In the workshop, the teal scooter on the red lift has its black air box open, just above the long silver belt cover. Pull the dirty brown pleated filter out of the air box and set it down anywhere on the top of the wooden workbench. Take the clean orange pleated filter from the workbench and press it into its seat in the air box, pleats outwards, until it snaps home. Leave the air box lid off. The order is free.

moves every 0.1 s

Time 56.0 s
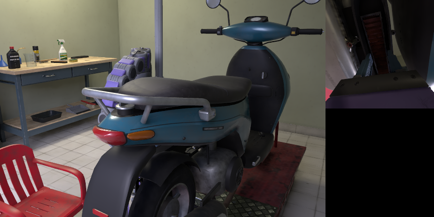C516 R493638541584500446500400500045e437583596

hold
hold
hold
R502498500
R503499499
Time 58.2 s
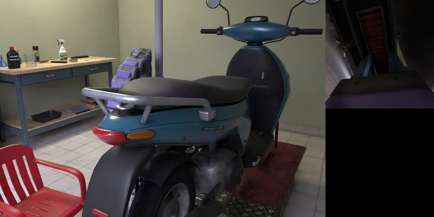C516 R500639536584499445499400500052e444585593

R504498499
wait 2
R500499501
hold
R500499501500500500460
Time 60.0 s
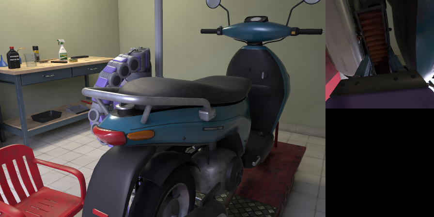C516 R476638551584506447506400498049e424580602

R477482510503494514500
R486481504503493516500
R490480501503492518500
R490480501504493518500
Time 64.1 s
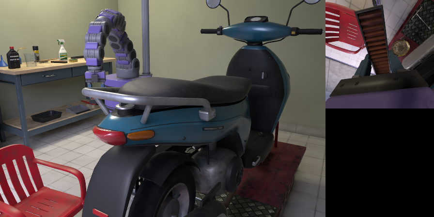C516 R413590606500600500599500511049e424493654

B433484497
B436484497
B439485498
B443486498
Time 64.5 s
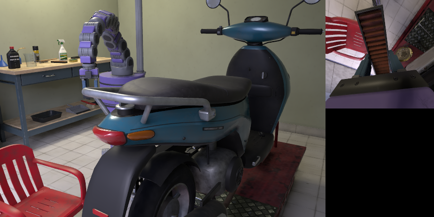C516 R398590632500600500599500511049e410493680

B449488498
B455489498
B463491499
B470493499
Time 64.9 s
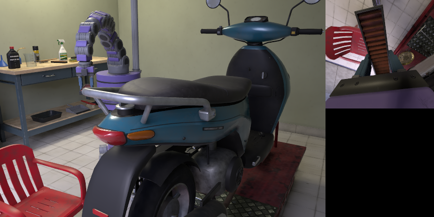C516 R389590651500600500599500510049e401493699

B478495499
B487497499
B495498499
B499497497
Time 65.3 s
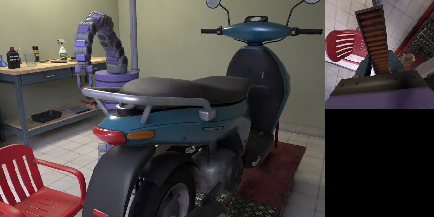C516 R385590657500600500600500510049e398493705

B499495492
B496491486
B494487481
B493484475
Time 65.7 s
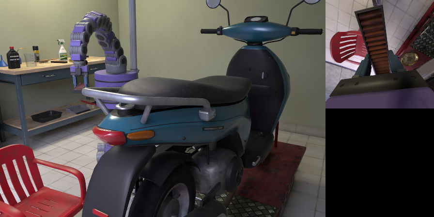C516 R376590659499600500600501506049e390493706

B492481469
B490478464
B488474459
B486472455
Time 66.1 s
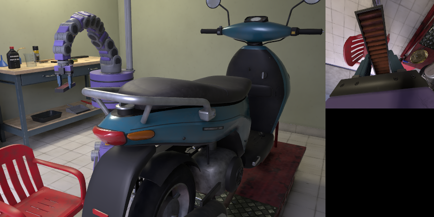C516 R350590666500600500600500495049e368493712

B484469450
B483466445
B482463440
B480461436
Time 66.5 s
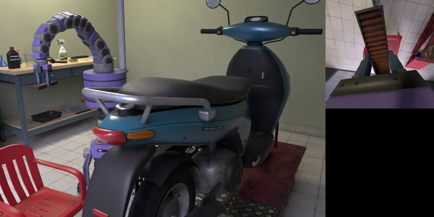C516 R311590683500600500598500479049e337493724

B479459433
B478457430
B477455427
B476453425
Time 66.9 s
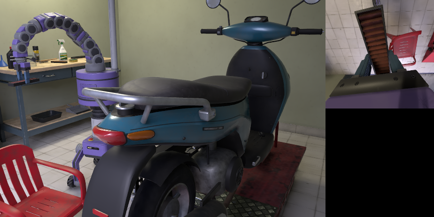C516 R266590713500600500591500458049e300493748

B475451422
B475451420
B474450418
B473449416
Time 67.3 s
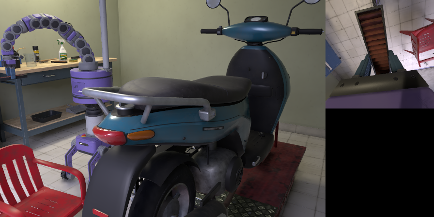C516 R224590758500600500578500438049e266493784

B472448415
B473448415
B473448415
B472448415
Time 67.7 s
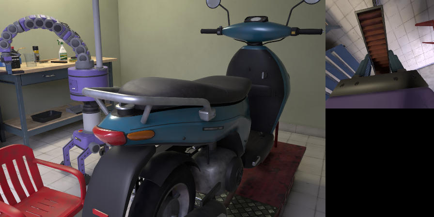C516 R192590817500600500559500420049e240493831

B472449416
B473449417
B474450418
B474451419
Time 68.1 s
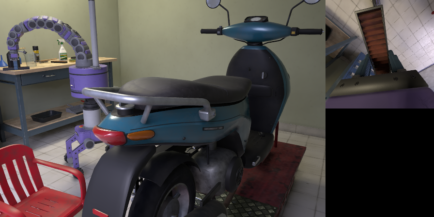C516 R177590880500600500537500407049e227493881

B475452421
B476453424
B477455426
B478457429
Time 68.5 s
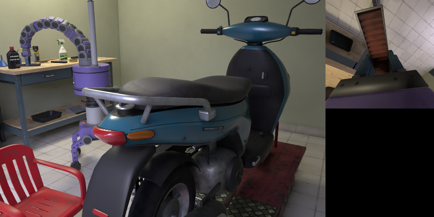C516 R178590940500600500514500401049e227493929

B479459433
B480460437
B481463441
B483466444
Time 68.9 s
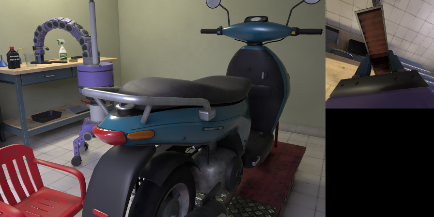C516 R190590988500600500495500400049e235493968

B485469449
B486471454
B487474458
R501498499 B489477463
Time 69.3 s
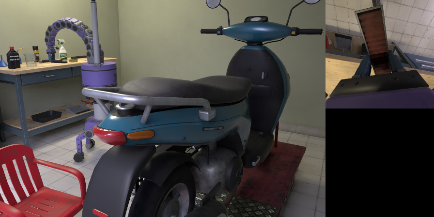C516 R204590999500600500480500402049e246493995

B491480469
B493484474
B494488480
B496491485
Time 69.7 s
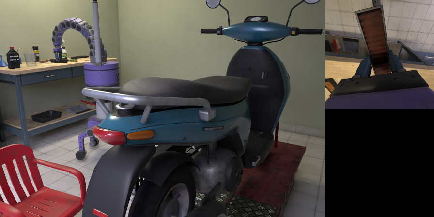C516 R214590999500600500472500404049e254493999

B498494491
hold
B504496499
B512489498
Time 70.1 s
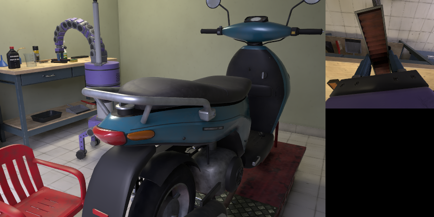C516 R216590999500600500471500404049e255493999

B521480496
B530472494
B537467492
B541462491
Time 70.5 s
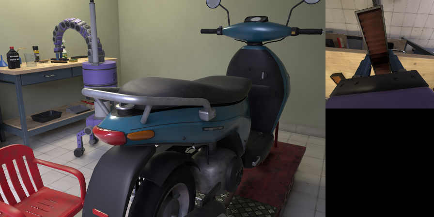C516 R208590999500600500469501405049e247493999

B545459491
B548458491
B547458490
B545459490
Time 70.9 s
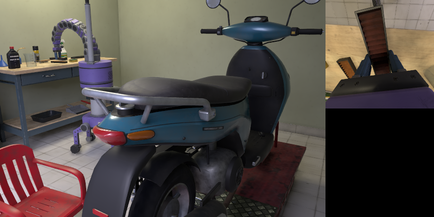C516 R194591999500600500466500406049e233493999

B543461491
B538466493
B532472494
B524479495
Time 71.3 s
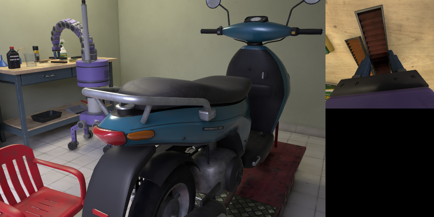C516 R184591999500600500464500407049e221493999

B515486496
B507494498
hold
hold
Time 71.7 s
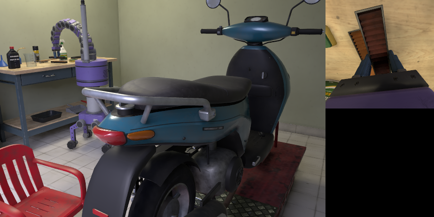C516 R182590999500600500463500407049e218493999

hold
hold
hold
hold
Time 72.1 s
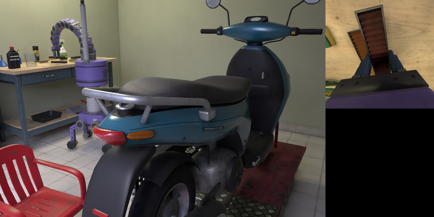C516 R181590999500600500463500407049e219493999

hold
hold
hold
R498504490
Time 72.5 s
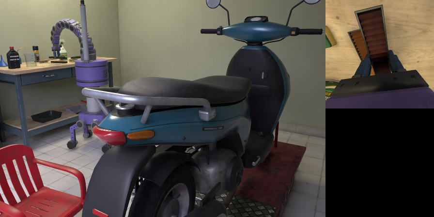C516 R182591999500600500463500407049e219493999

R494510481
R492517475
R493521476
R496521484
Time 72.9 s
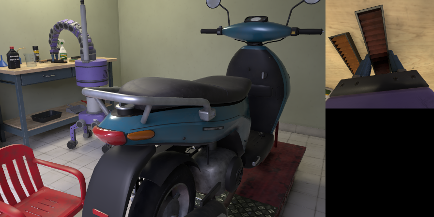C516 R178600999501600500463500407049e214497999

R498517494
R501509499
hold
hold
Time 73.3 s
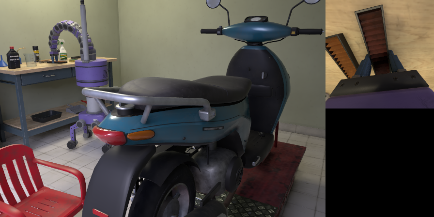C516 R178603999500600500463500407049e213500999

hold
R501499499
R501501499
R501503499
R501503499
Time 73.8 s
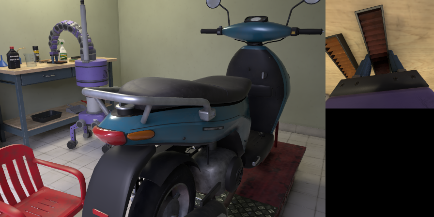C516 R178605999500600500463500407049e212501999

R501503499
R500504499
R501498499
hold
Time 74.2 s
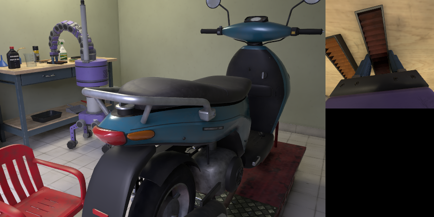C516 R178605999500600500463500407049e212501999

hold
hold
R500498500
hold
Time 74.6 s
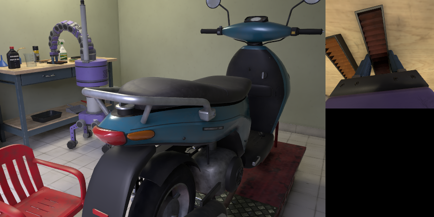C516 R178605999500600500463500407049e212501999

R501498500500500500517
R501498499
hold
hold
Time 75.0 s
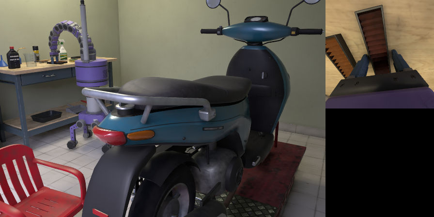C516 R178605999500600500463500407066e212501999

R501497499
R501488499
R501477500
R501468507
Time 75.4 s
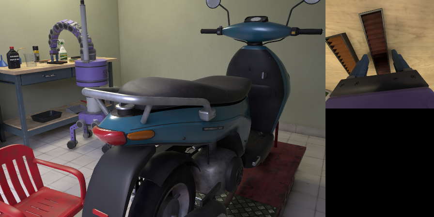C516 R178599999500600500463500407066e213498999

R502465516500499500500
R503473530
R504484541500498500500
R504491545
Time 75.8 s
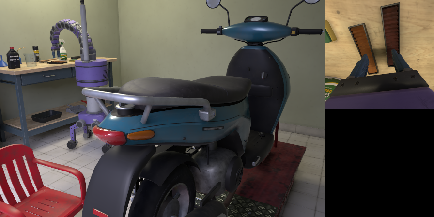C516 R179589999501600500465500406066e218494999

R504492541500499501500
R503494530500499501500
R503496519500499500500
R501497510
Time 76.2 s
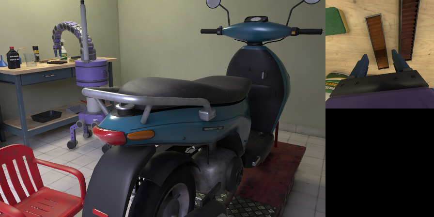C516 R180587999500600500467500406066e220497999

hold
R501498499
hold
hold
R500507498
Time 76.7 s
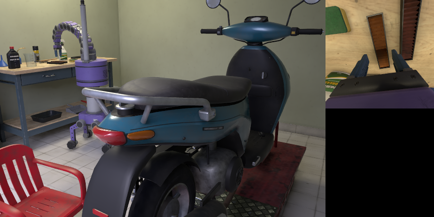C516 R181587999500600500467500406066e221497999

R501517498
R501523497
R501523497
R501521497
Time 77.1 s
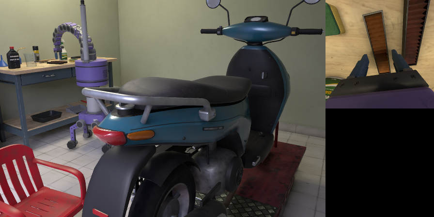C516 R180596999500600500467500406066e219502999

R501519499
R501515499
R501512498
R501506498
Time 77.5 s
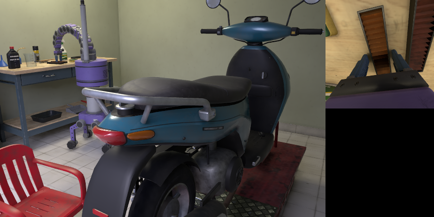C516 R180604999500600500467500406066e218507999

R501502499
hold
hold
hold
hold
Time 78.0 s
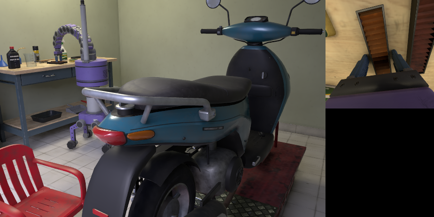C516 R180605999500600500467500406066e218508999

R501498499500500501460
R501498499500500501460
R500498499500500500460
R500498499500500500460
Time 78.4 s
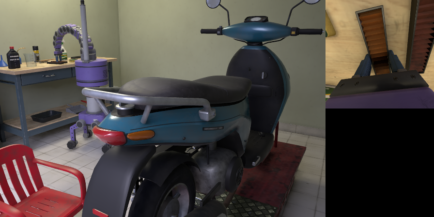C516 R180605999500600500467500406049e218507999

R501498499500500500490
R501498499501500500490
R500497499501500500490
R500488498
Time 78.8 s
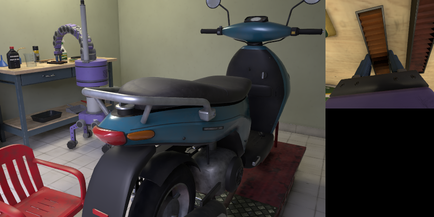C516 R181604999500600500467500406049e218507999

R501478497
R501470491
R501468483
R501475474499501499500
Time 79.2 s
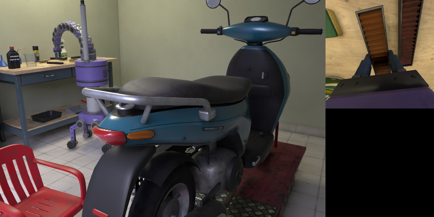C516 R181592999499600501467501406049e219499999

R502485467499502500500
R501494470499502500500
R501495479
R500497489500501499500
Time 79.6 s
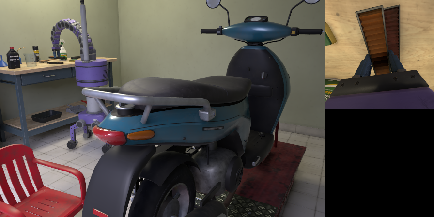C516 R181590999499600500464500407049e219493999

hold
R501499499500500500500
hold
hold
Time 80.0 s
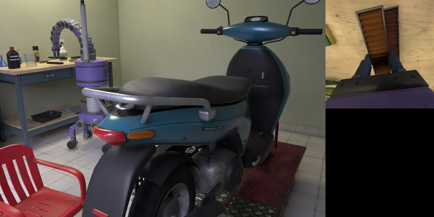C516 R181590999500600500464500407049e219493999

B496504502
B488512505
B479521507
R501496494 B472529510
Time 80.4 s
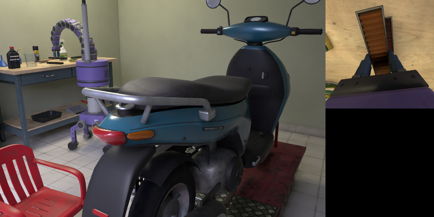C516 R184590999500600500465500406049e221492999

B466535513
B460540515
B456542517
B454544518
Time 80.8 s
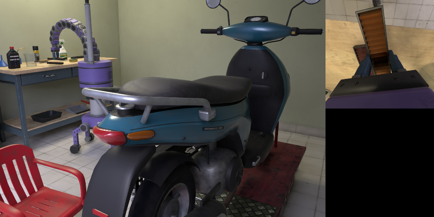C516 R193590999500600500470500405049e231492999

B454545518
B455544517
B458541516
B462537514
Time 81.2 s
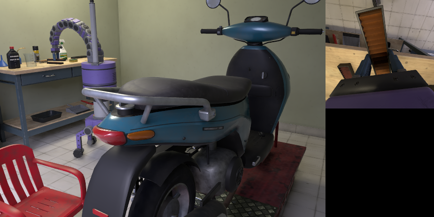C516 R204590999500600500475500403049e243493999

B468531512
B476524509
B484516506
B492508503
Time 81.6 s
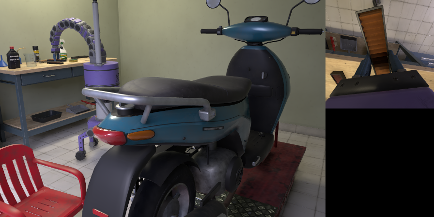C516 R210590999500600501477500403049e251493999

B499503504
B502505510
B504512519
B506519528
